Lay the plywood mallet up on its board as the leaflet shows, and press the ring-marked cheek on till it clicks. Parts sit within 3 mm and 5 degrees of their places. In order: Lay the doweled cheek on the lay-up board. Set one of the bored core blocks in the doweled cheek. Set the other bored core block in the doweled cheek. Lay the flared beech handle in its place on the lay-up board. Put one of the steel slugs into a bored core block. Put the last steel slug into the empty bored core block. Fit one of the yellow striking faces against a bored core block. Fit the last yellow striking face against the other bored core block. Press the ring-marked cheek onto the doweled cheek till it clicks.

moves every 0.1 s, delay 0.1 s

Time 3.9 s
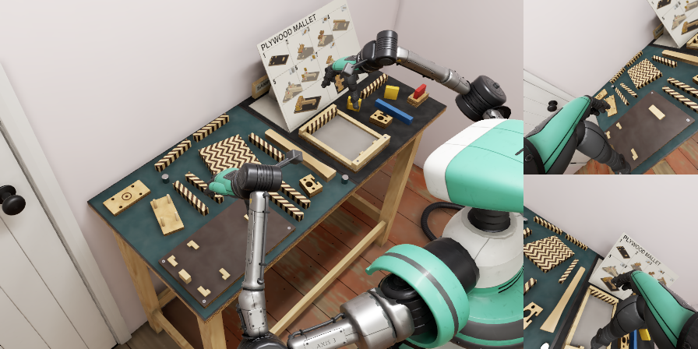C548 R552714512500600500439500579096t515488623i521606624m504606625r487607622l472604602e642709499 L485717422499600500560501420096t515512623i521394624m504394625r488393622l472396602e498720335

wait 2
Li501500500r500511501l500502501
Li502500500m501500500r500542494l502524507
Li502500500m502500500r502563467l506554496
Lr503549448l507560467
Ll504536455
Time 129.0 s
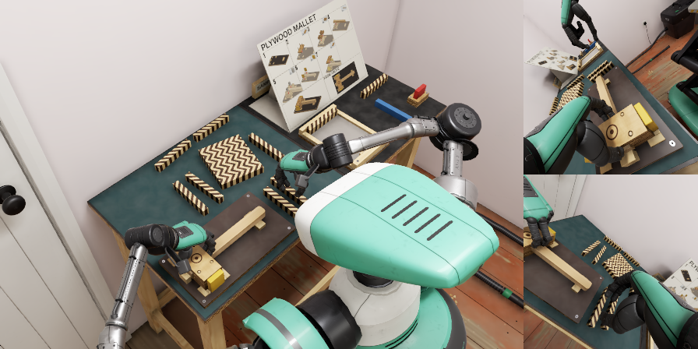C548 R517740451500600501425499566026t515526625i524567625m506567625r490540566l478539560e614705468 L459762416502600503429504430052t514489624i524423625m506422625r490457556l478458551e432718317

L499510499
L499507499
L499503499
L499500499
L499497500
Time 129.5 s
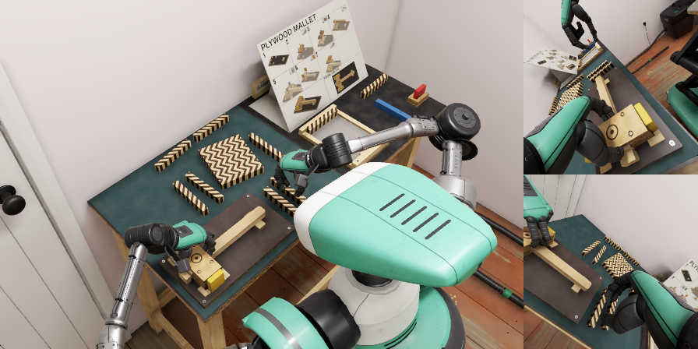C548 R517740452500600501425500566026t515526625i524567625m506567625r490540566l478539560e614705468 L459762416503600502429503430052t514489624i524422625m506422625r490457556l478458551e432718318

L500494500
L500494500
hold
hold
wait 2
L501499499
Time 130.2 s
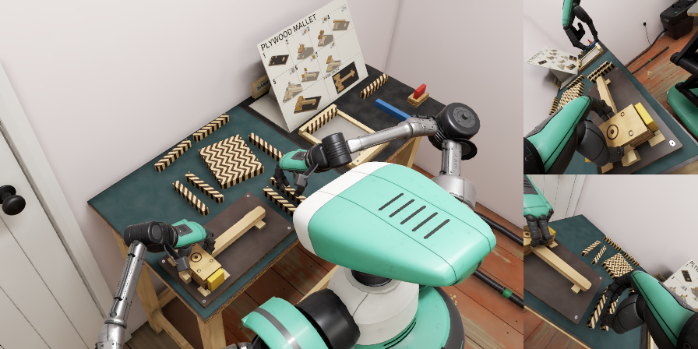C548 R516740452500600501425500566026t515526625i524567625m506567625r490540566l478539560e614705468 L459761416503600501429503430052t514489624i524422626m506422625r490457556l478458551e432718318

L501500499
L501501499
L501502500
L500503500
hold
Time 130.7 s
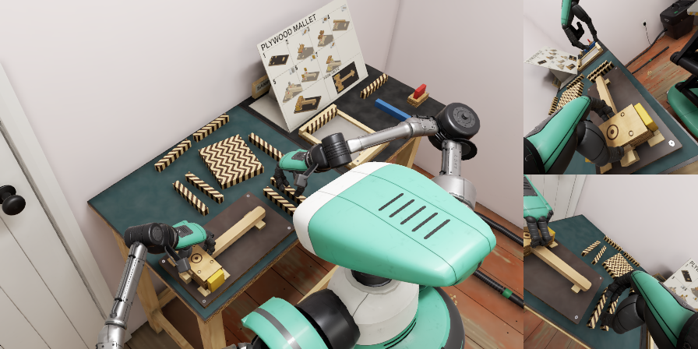C548 R516740452500600501425500566026t515526625i524567625m506567625r490540566l478539560e614705468 L459762416503600502429503430052t514489624i524422626m506422625r490457556l478458551e432718318

hold
L500502500t501480498i499510499m500509498
Lt501500500i500500501m500501500
Lt500501500i500499500m500499500
Lt500501500i500498500m500498500
Lt500501500i500498499m500498500
Lt500502500i500497500m500497500
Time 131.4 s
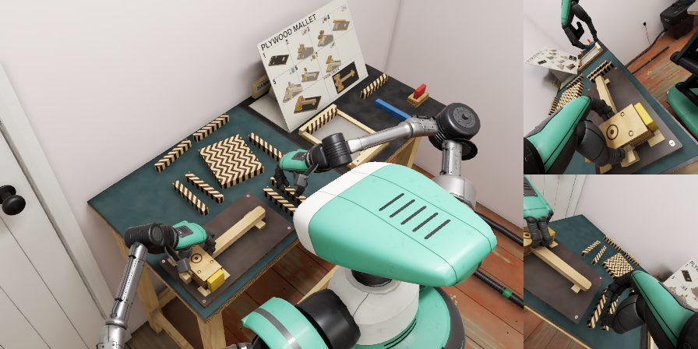C548 R517740452500600501425500566026t515526625i524567625m506567625r490540566l478539560e614705468 L459762416503600502429503430057t514492624i524420626m506420625r490457556l478458551e432718318

L500495500t500505500i500492500m500492500r500502504l500501503
L501487500t501504500m500490500
L501477500t501501500i500496500m500495500r500502507l501502506
L500469500t501498500m500500501
L500465500i500501500m500502500r500500504l500500503e499489504
L500465500r500500502l500500502e499488505
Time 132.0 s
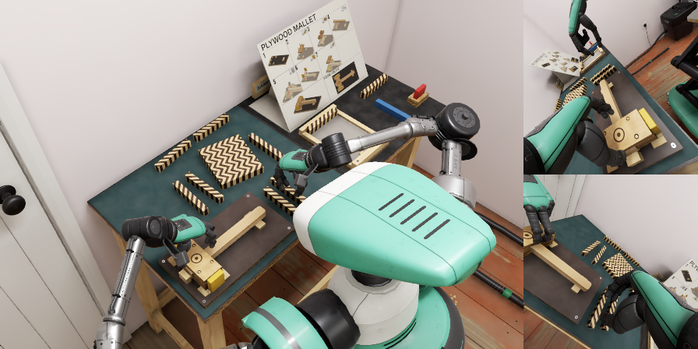C548 R516740452500600501425500566026t515526625i524567625m506567625r490540566l478539560e614705468 L459754416503600502429503430068t515495624i524412626m506412625r490460563l479461557e432716318

L500466501t500499500r500500502
L500467501
L501475500l500500501
L500483500
L500492500
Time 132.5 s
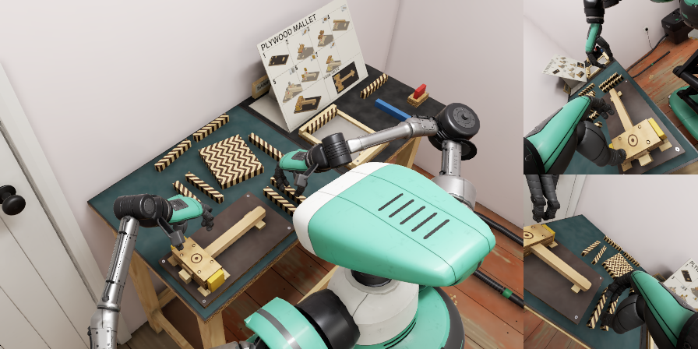C548 R516740452500600501425499566026t515526625i524567625m506567625r490540566l478539560e614705468 L459737416502600502429503430065t515494624i524413626m506413625r490459566l478461559e431712321

L500497500
hold
hold
hold
hold
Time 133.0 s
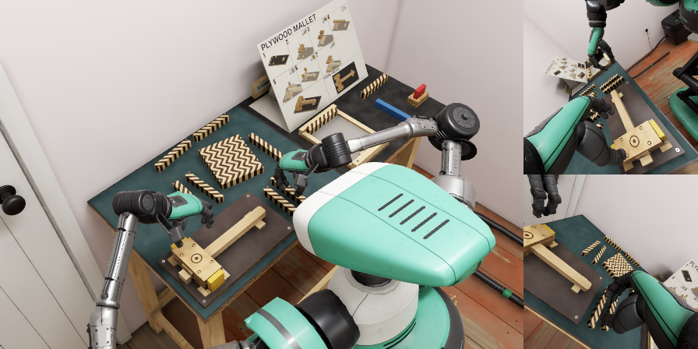C548 R516740452500600501425500566026t515526625i524567625m506567625r490540566l478539560e614705468 L459735416502600502429503430065t515494624i524413626m506413625r490459566l478461559e431711321

hold
hold
hold
hold
hold
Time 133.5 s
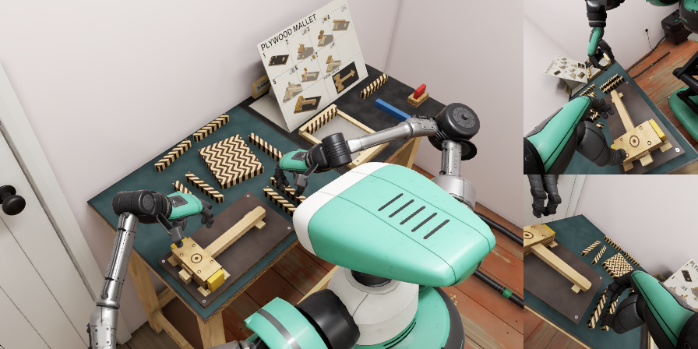C548 R516740452500600501425500566026t515526625i524567625m506567625r490540566l478539560e614705468 L459735416502600502429503430065t515494624i524413626m506413625r490459566l478461559e431711321

done
